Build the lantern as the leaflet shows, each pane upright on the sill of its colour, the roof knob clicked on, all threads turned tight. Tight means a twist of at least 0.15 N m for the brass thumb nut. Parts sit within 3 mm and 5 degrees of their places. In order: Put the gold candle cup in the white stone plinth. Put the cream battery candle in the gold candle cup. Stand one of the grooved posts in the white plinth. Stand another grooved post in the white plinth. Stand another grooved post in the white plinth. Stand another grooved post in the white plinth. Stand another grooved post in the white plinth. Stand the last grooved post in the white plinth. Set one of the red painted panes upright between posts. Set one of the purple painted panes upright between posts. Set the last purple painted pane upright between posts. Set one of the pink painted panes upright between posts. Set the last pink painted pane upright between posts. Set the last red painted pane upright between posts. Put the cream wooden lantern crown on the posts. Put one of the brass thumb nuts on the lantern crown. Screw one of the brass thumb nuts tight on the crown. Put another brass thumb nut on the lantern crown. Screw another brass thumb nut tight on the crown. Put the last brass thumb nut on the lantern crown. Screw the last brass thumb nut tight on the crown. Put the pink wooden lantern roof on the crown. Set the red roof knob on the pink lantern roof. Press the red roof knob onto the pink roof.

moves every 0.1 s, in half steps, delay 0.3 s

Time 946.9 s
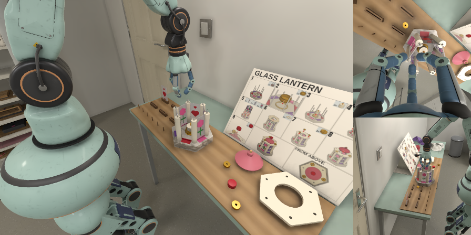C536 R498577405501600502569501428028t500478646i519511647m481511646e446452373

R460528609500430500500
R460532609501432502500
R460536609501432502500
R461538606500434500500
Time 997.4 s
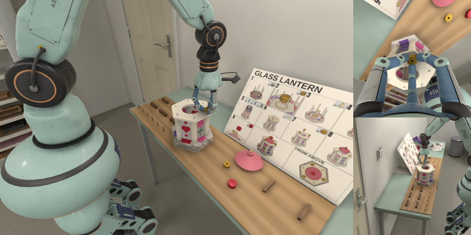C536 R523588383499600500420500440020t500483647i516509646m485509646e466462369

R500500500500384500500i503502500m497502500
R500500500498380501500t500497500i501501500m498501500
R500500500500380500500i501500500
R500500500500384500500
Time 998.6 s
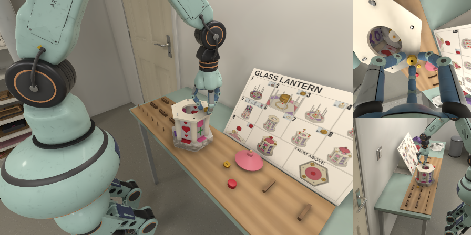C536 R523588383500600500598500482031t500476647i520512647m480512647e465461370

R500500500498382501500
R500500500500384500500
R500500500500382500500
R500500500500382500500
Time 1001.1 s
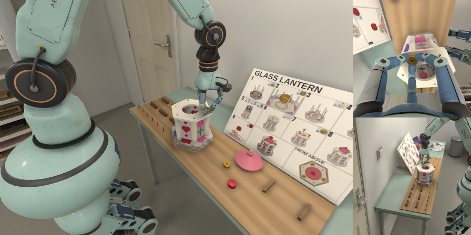C536 R523588383500600500400500499018t500483647i515508646m485508646e465462370

R498498501500618500500
R498498501500620500500
R498498501500620500500
R498498501500620500500
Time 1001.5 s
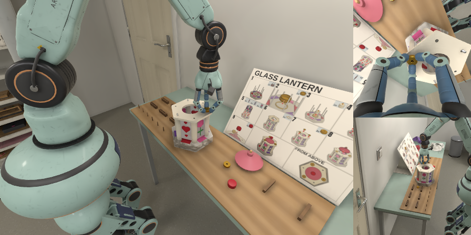C536 R523588383500600500430500572018t500484646i516507646m486509646e466462370

R498498501500618500500
R501498502500618500500t500519490i476490486m522486485
R501498502500618500500
R500498500500620500500
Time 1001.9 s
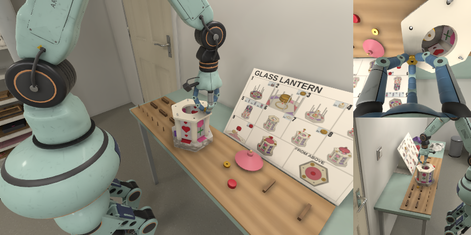C536 R523588383500600500514500599018t500484646i515507646m485509646e465462370

R500498500502620499500
R500498500502616499500
R500498500500616500500
R500498500500620500500
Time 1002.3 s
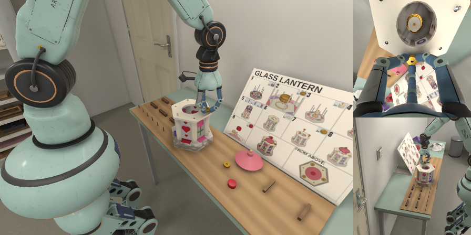C536 R523588383500600500586500551018t500484646i515508646m485508646e465462370

R500498500500620500500
R500498500500618500500
R500498500500618500500i476490486m522484485
R500498500500616500500
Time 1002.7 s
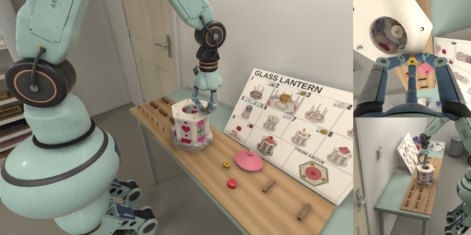C536 R523588383500600500593500464018t500484646i515508646m485509646e466462370

R500498500500618500500
R500498500500620500500i475491485m521483485
R500498500499618498500
R500498500499618498500i474492485m517479485
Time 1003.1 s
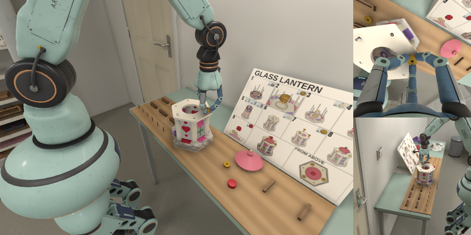C536 R523588383499600500541500409018t500484646i516507646m486510646e466462370

R500498500500610500500
R500498500500570500500i473494485m515477486
R500498500500524500500i472495485m514476486
R500498500500506500500
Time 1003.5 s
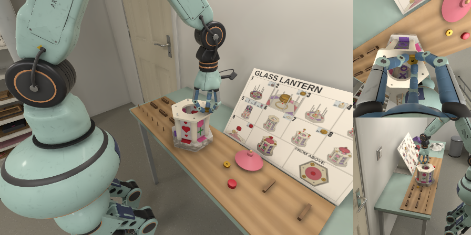C536 R523588383500600500455500411018t500484646i517506646m489513646e466462370

Ri472496485m514474485
hold
Ri472497485m513473485
hold
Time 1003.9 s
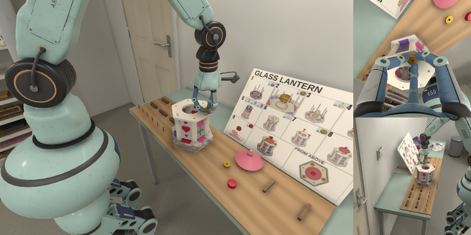C536 R523588383500600500438500421018t500484646i517506646m489512646e466462370

R501498497
R501498497t501519490i471495485m516480486
Rt501518490i471494484m519489488
Ri476488485m516505494
Ri479488486
Rt500513493i480486486m518504494
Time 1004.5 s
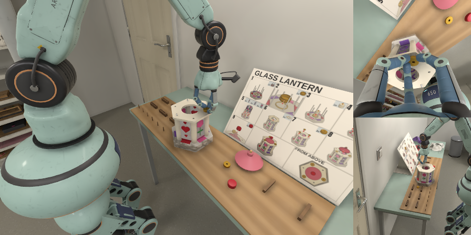C536 R524588383500600500438500421012t500489644i511512646m490491639e466462369

Rt500508496i487491492m509499496
R490498502t500501500i497499499m502500500
Rt500498500i501501500m498501500
Rt500497499i502502499m497502500
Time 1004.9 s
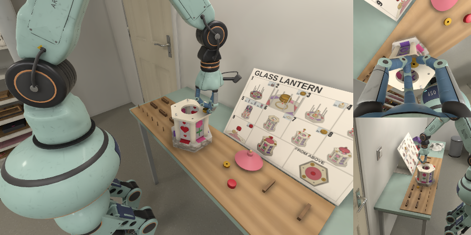C536 R525588383500600500438500422009t500491643i510513646m490492639e466462369

Rt500492500i505503499m493506502
Rt500491501i507501499m492511504
Rt500491502i508500499m493514505
R500500500t500494502i505498501m495513505
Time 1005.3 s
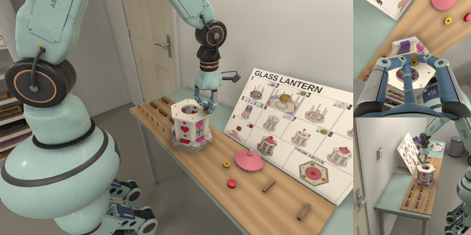C536 R524587383500600500438500422016t500488644i514514647m488492640e465461369

Rt500496501i502498501m496507503
Rm498507502
Rm499504501
R500502500
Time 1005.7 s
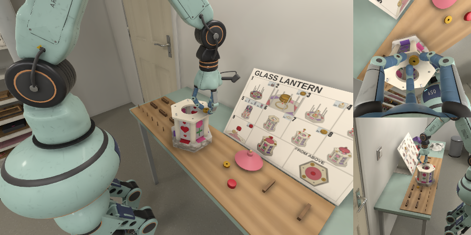C536 R523587383500600500438500422032t500477646i522514646m480508645e465461370

hold
hold
R500478500
R501454497500496500500t500499500i501500500m499501500
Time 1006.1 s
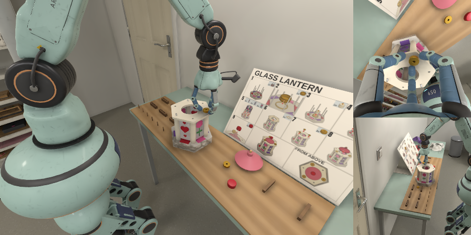C536 R523587383500600500438500422034t500476646i522513647m478512647e465462370

R504446489500478500500
R509450481500458500500
R512470468500436500500
R515496460500416500500
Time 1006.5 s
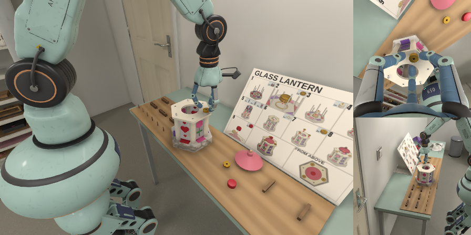C536 R523581382500600500440500420035t500475646i522513647m478513647e461458368

R519516456500408500500
R519528456498404501500
R519538456498404501500
R518546454500402500500
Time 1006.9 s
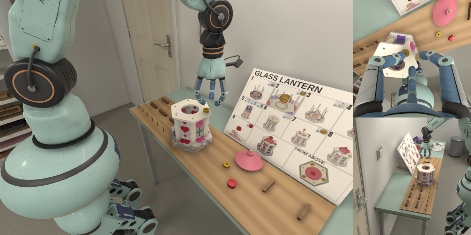C536 R526577375500600500490500400036t500475646i523513647m477513647e462458365

R516552455500404500500
R516556455499404498500
R518562454499402498500
R518566454500402500500
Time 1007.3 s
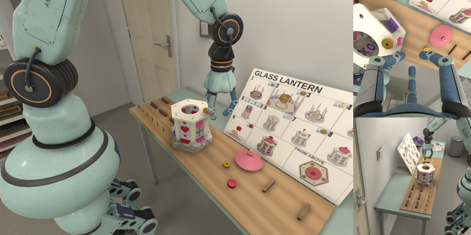C536 R530584366499600500552500414036t500475646i523513647m477513647e468462363

R516574455500404500500
R515576457499410498500
R514574465499422498500
R511568473500440500500
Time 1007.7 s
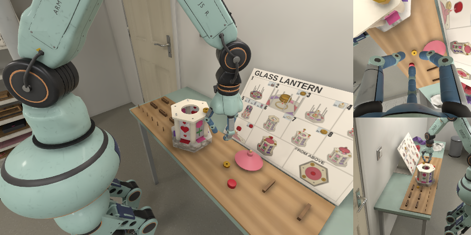C536 R534600355499600500598501480036t500475646i523513647m477513647e480472358

R506550484500464500500
R503532492499482498500
R499516498
hold
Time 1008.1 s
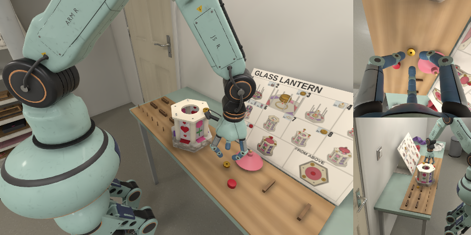C536 R537614348499600500596501529036t500475646i523513647m477513647e488480355

R500500500
hold
hold
hold
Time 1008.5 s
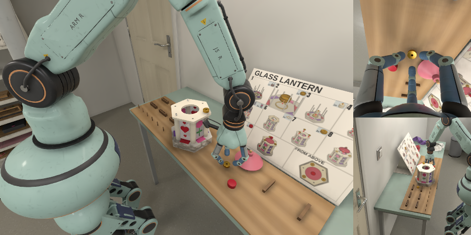C536 R537618347500600500593500537036t500475646i523513647m477513647e490483354

hold
R498516501
R498532501t500504500i495497500m505497500
R498532501
R500524500t500504501m505497500
R500514500t500504501i496498500m504498500
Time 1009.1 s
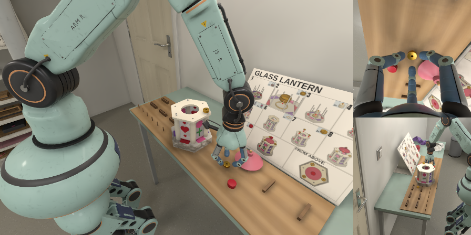C536 R537621347500600500593500536036t500475646i523513647m477513647e491484354

Rt500502499i496498498m504498498
Rt500509496i488493494m512493494
Ri489493495
Rt500510496i487493494m513493494
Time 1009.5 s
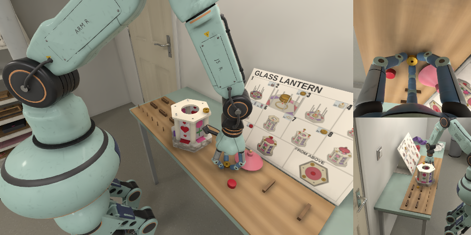C536 R537625348500600500593500537024t500480647i517510647m483510647e493488354

Rt500513495i483491492m516491492
Rt500512495m515492492
Rt500511495i484491492
R500496500t500508496i487493493m512494494
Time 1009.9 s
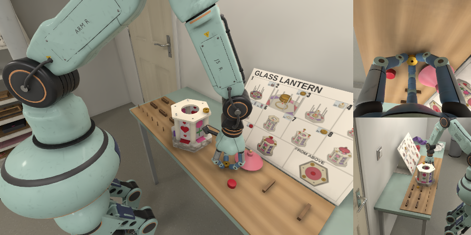C536 R537625348500600500593500536019t500482646i515509646m486508646e493488354

R500476500500498500500t500507497i489494494m510496495
R496452502500494500500t500506497i490494495m509496496
R487424510500476500500i491495495m509497496
R474402519500452500500t500506498m508497497
